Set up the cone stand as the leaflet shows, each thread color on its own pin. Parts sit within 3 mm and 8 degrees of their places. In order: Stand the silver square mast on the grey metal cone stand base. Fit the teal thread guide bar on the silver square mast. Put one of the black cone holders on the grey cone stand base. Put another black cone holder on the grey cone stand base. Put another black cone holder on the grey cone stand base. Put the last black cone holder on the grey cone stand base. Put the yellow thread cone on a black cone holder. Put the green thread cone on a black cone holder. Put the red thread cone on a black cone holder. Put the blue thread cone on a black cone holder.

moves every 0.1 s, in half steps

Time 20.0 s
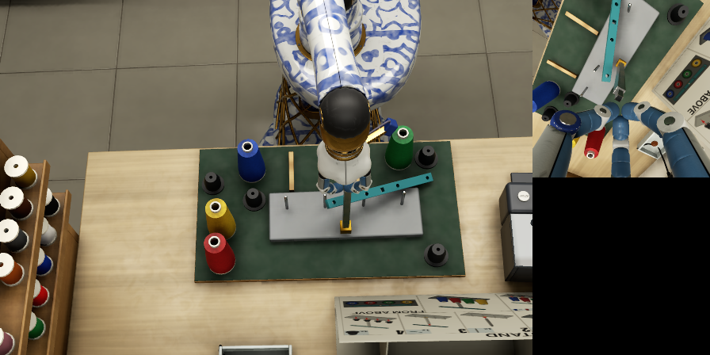C564 R511807391500600501506501400008t500487647i510506647m490505646e500751470

R514506504508468496500t500485500i515509500m485509500
R522508505510454492500t500488500
R526510507514444492500i507504500
R530512509516436492500t500498500m497502500
R532514511516434490500
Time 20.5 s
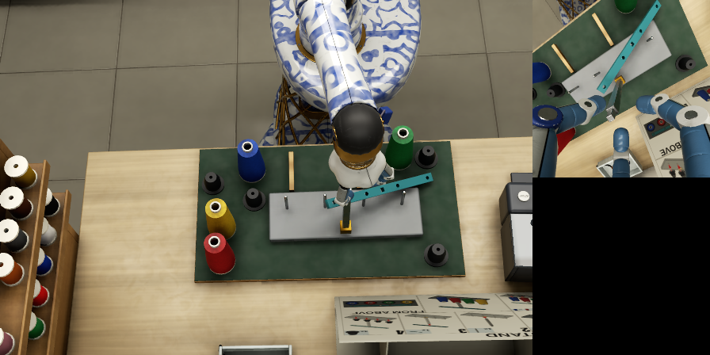C564 R518810393502599514553511416038t500473647i523513647m477513647e499755464

R532516511516434490500
R532518513516436490500
R530518515516434490500
R528520515516434490500
R528522515516434490500
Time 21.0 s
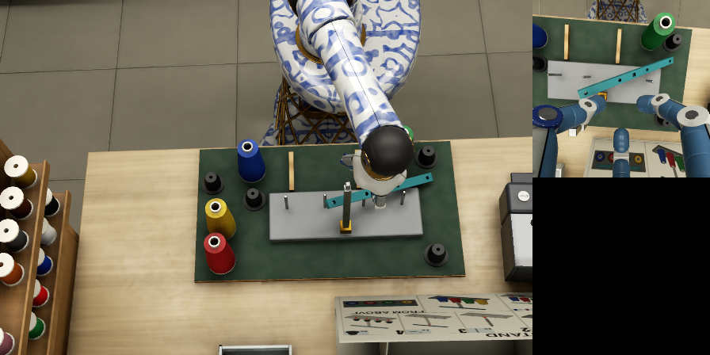C564 R525815397497595530593514466038t500473647i524514647m477514647e501761456

R528524515516436490500
R526526517516436490500
R522528517516434490500
R520528515514434490500e505518480
R518528515514436490500
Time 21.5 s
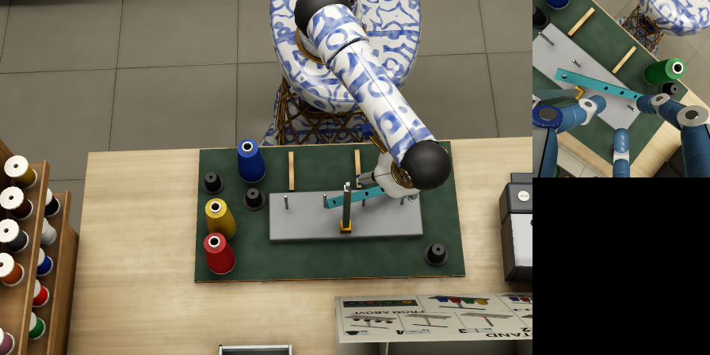C564 R531822402483591538596506528038t500473647i524514647m477514647e503766450

R514530514516436492500
R514532512516434492500
R514534512514436490500
R510534512514436490500
R508534512516434490500
